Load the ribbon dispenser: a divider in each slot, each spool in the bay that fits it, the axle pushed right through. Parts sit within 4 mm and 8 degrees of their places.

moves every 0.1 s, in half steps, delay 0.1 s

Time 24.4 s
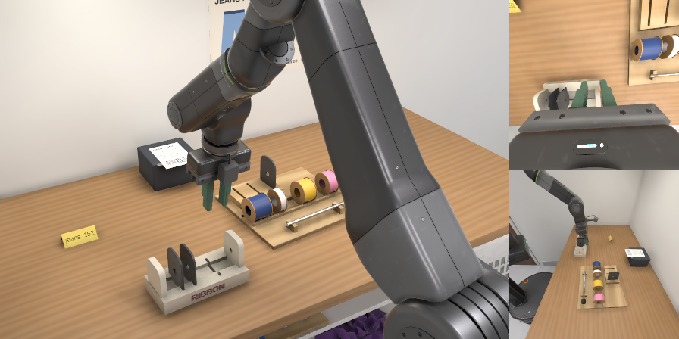C529 R485653490490599514583501555024e516531420

R543500591
R545500590
R545500590
R543500591503498500500
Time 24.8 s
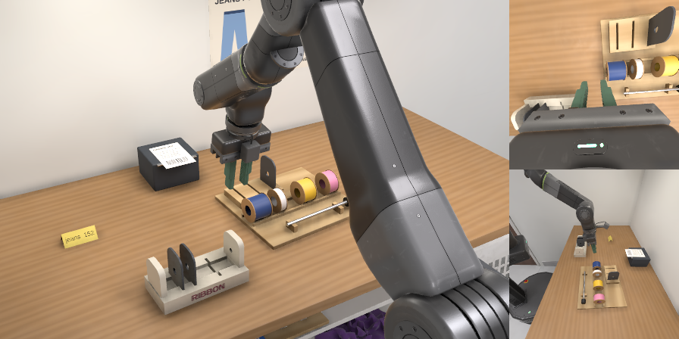C529 R494654511490599514583501555024e520539432

R543500591
R545500590
R543502589500500500500
R537504576
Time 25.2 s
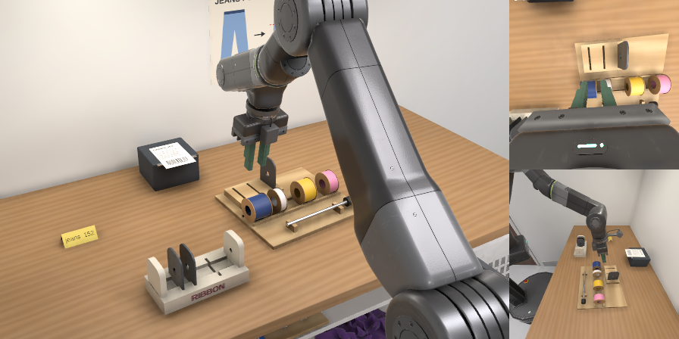C529 R504654532490598514583500556024e525550444

R531506562
R521506541
R513506525
R507502510
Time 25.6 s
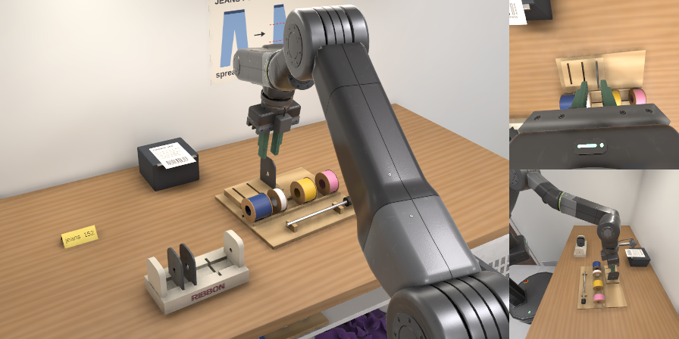C529 R511656547490599514583501556024e528562453

hold
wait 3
R500498497
hold
hold
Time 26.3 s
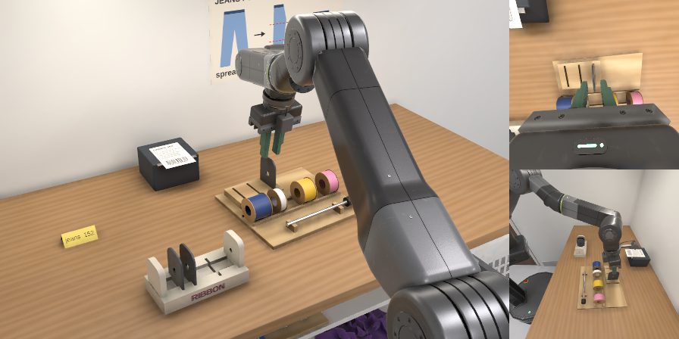C529 R511656548490598514583500556024e528564454

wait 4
R498506499
R497514500
R496522502
R498524503
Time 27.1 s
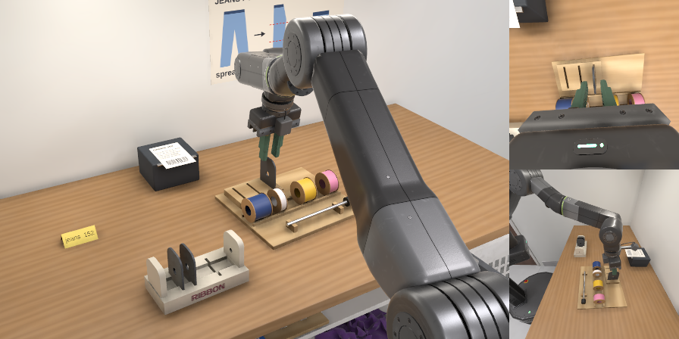C529 R511659549490598514583500556024e528565455

R499520502
R500514500
R498506499
hold
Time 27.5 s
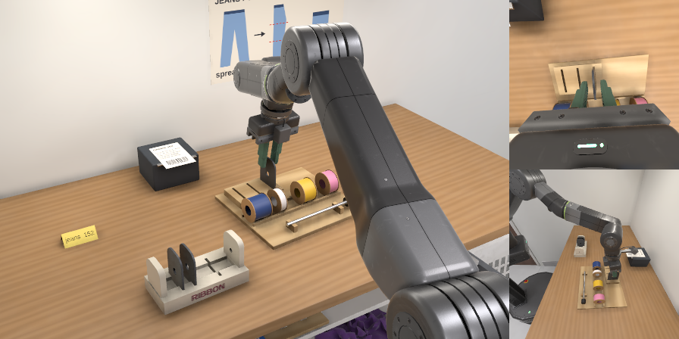C529 R510663549490598514583500556024e527568456

hold
R502498497500498500476
hold
hold
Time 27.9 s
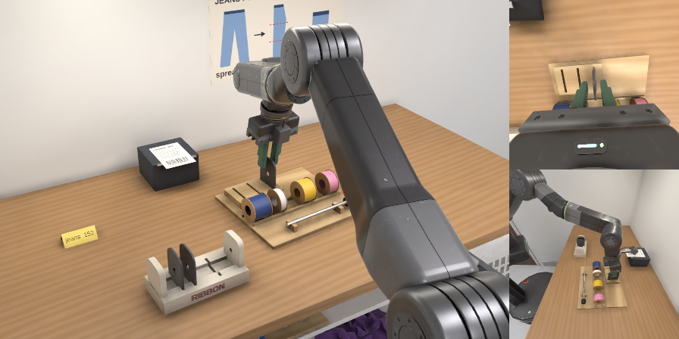C529 R510664549490598514582500557024e527569457

hold
hold
hold
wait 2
R500482497
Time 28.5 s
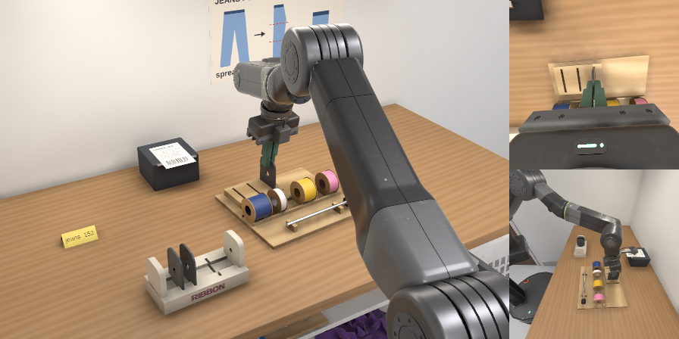C529 R510664549490598514582500557003e527569457

R500466497
R500446497
R501432496
R499414489502500501500
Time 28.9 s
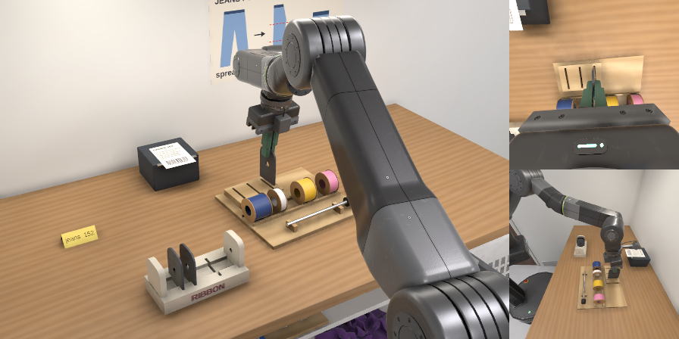C529 R510657549490598514582500557003e527565455

R495408476
R485422448502502501500
R474446422502502501500
R468468404
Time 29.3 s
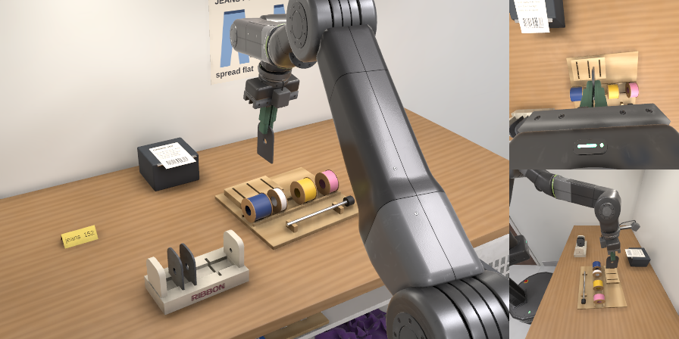C529 R507638541489598516583500556003e528552447

R468484400502500501500
R467494399502500501500
R468498397502500501500
R468498397502500501500
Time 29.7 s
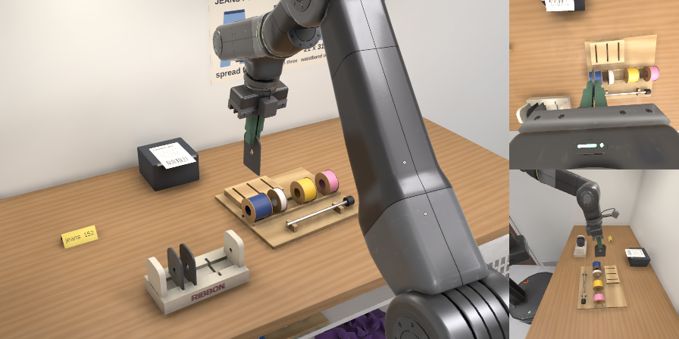C529 R500635520488598517583500556003e527536432

R468498397502500501500
R467498399502500501500
R467498399502500501500
R468498397502502501500
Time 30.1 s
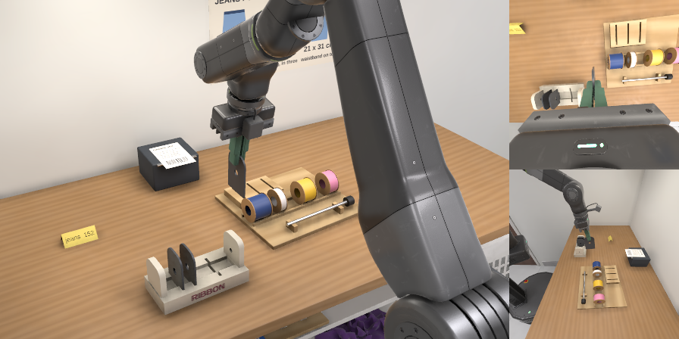C529 R493635497488597519583500556003e526525417

R470500398502502501500
R469512403502500501500
R470528408500500503500
R478552433500500503500
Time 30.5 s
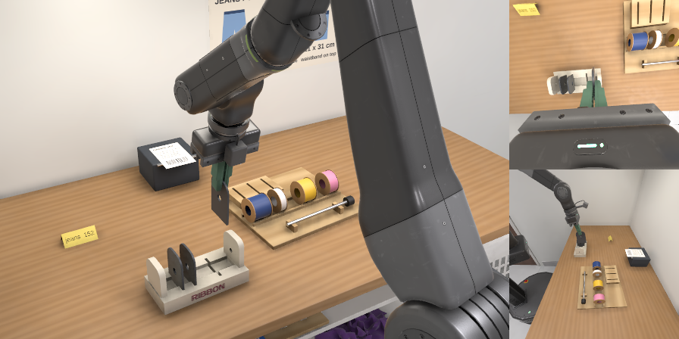C529 R486638476487597521584499555003e525519403

R489570461502500501500
R495568484
R499554494
R502540497
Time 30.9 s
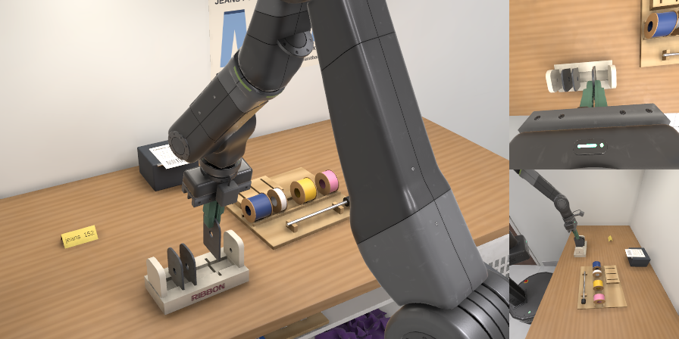C529 R483652468486597522584500555003e518522404

R502528497
R501514498
R501502498
hold
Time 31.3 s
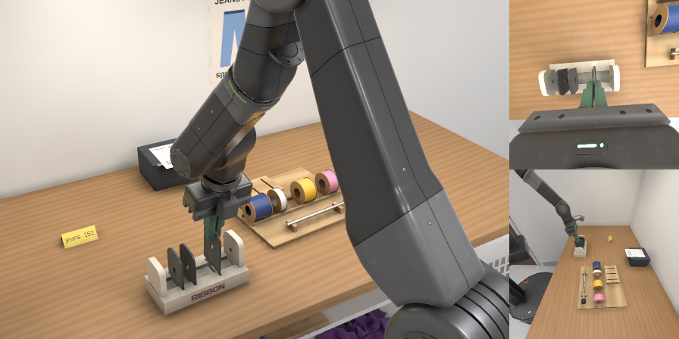C529 R483657468486597522584500555003e515525408

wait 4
R501502498
R502504501
R502504501
R501504498
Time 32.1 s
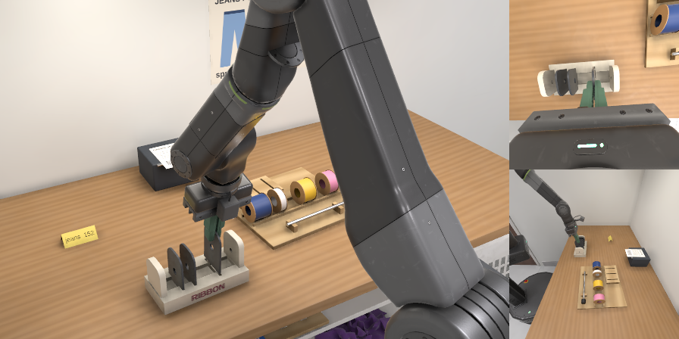C529 R484658469486597522584500555003e515525408

R502502497
R504500498
R506500499
R505500496
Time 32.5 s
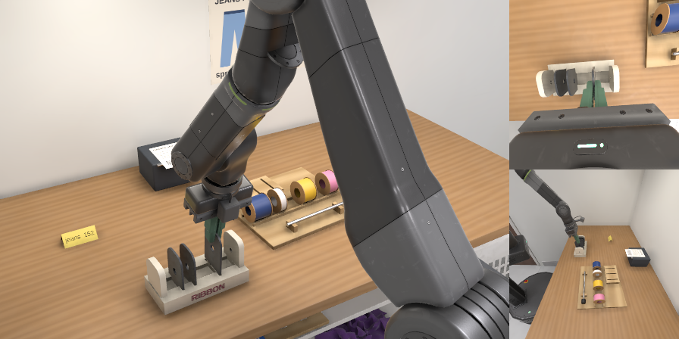C529 R484658469486597522584500555003e514526409

R505500496500500500500
R502502497
R500508500495500496500
R499512502492500494500
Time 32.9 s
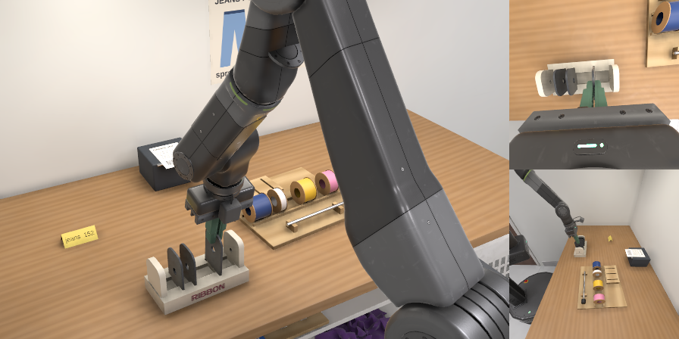C529 R484659468486597521584500555003e515526409

R498516503492500494500
R498518503492500494500
R499516502
R500510500498502499500
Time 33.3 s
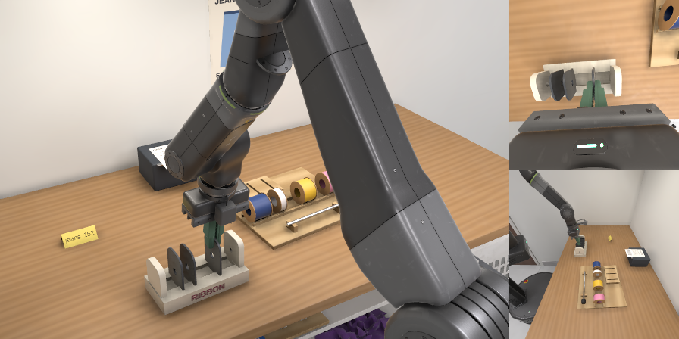C529 R483663470490598515584500555003e512529413

R501504498
hold
hold
R501500498500500500510
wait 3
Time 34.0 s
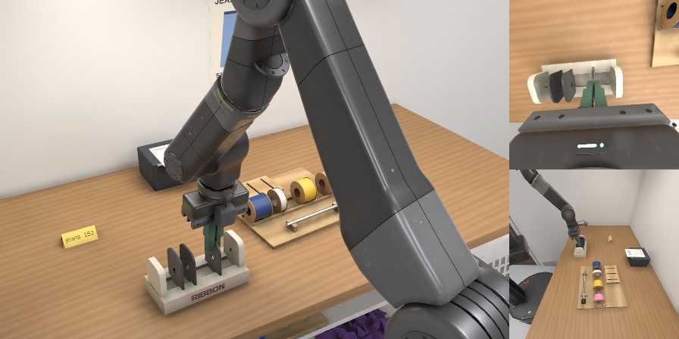C529 R483664470491599514584500554003e511530414

hold
hold
hold
hold
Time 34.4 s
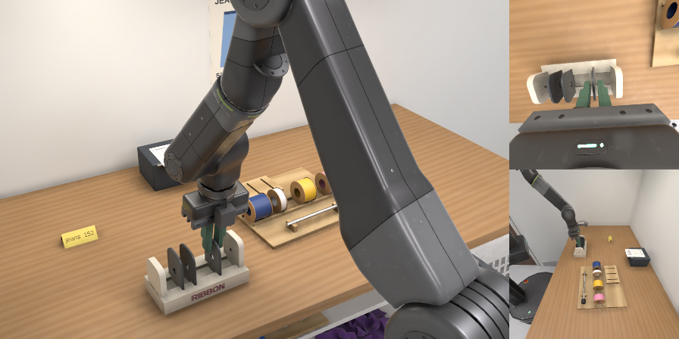C529 R483665470491599514584500554013e511530414

R501482498
R503466500500498500500
R507454508501492498500
R513450520501486498540
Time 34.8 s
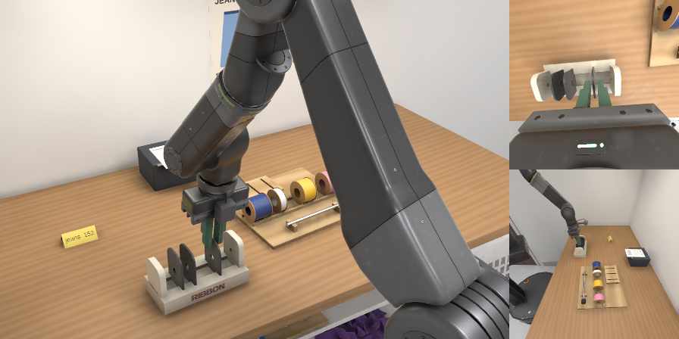C529 R483661470491599514584500554013e512528412

R520462533501476496540
R527480544500468493540
R527494546498466493540
R529498545499466494534
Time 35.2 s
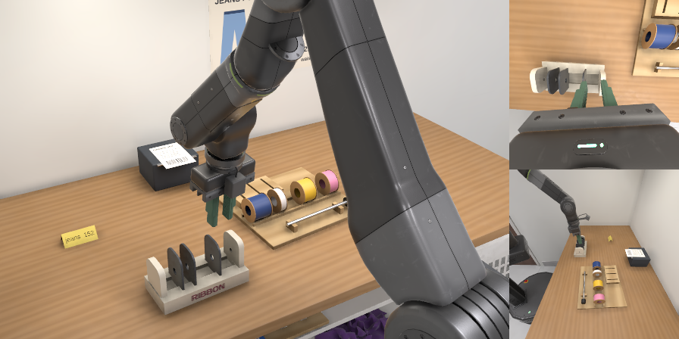C529 R487653476491599514575498566025e517526413

R528498542500464493500
R527498541500464493500
R525500540499464494500
R525500540499464494500
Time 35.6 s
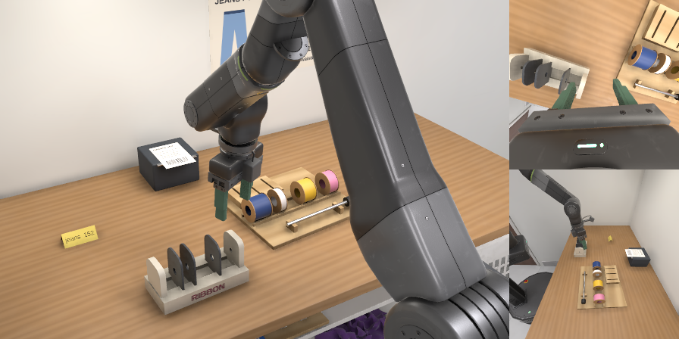C529 R493653487493599510552495585070e520529419

R524500538499466494500
R525498537499466494500
R525500537501464496500
R524498538501464496500
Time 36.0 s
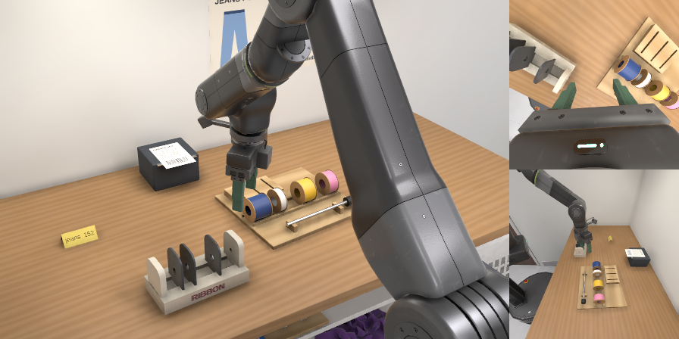C529 R498653496495600507526494596070e521533426

R524500538498466496500
R525500537498466496500
R525502537498464496500
R525502540498464496500
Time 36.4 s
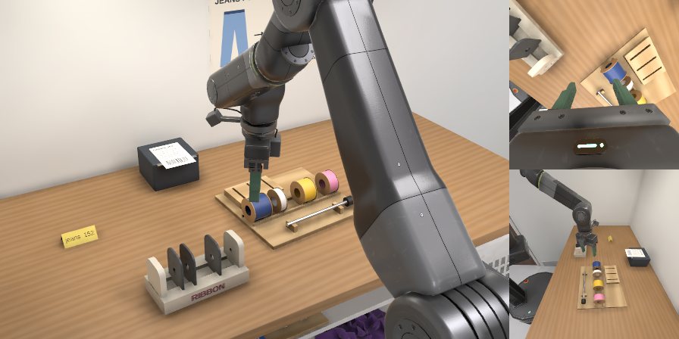C529 R503654505496600505499495600070e523538432

R524504541500464497500
R525504542500464497500
R527508541498466496500
R525514542498466496500
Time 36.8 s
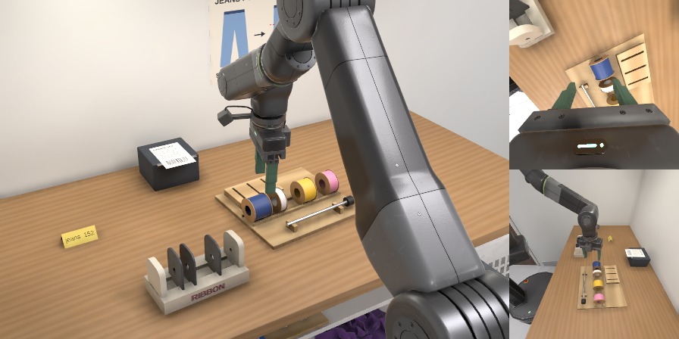C529 R509655515498600502471497596070e525543439

R525522542498464499500
R525528537498468499500
R517528523498480499500
R507524510500492500500
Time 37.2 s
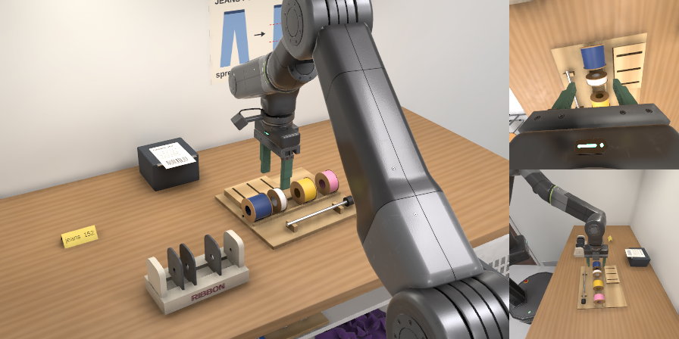C529 R514660524499600500447500585070e527552446

R503514502
hold
R500498497501500498500
hold
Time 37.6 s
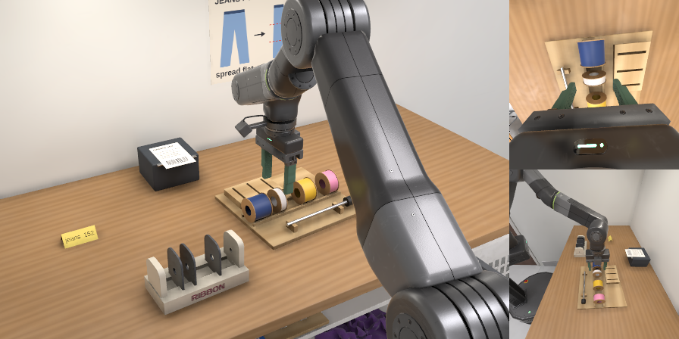C529 R515664526499600500444500583070e527555449

hold
hold
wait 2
R501506498
R501516498
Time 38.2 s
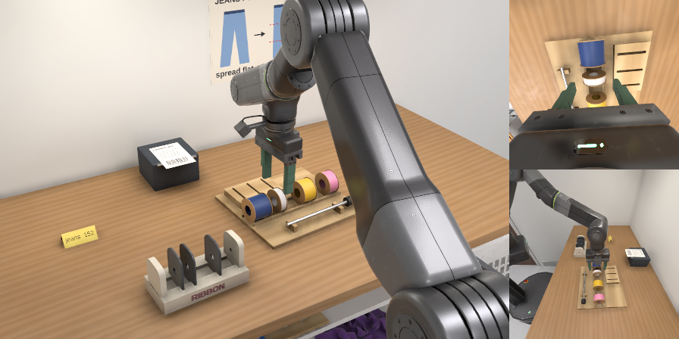C529 R515664526500600500444500583070e526555449

R501526498
R501532498
R501534498
R501530496
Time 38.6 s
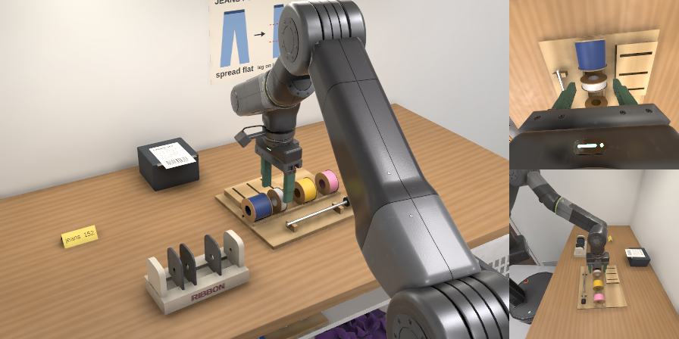C529 R515670526500600500444500583070e526558450

R500522497
R500516497
R501508498
hold
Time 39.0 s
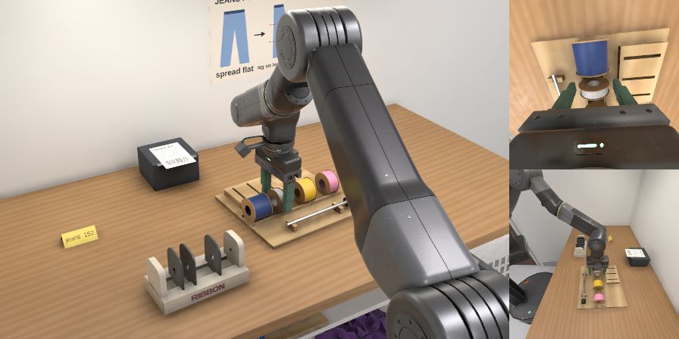C529 R515676526500600500444500583070e525561452

hold
R500496497500500500460
R500498497500500500460
R501498498502500501460
hold
R502496497500500500460
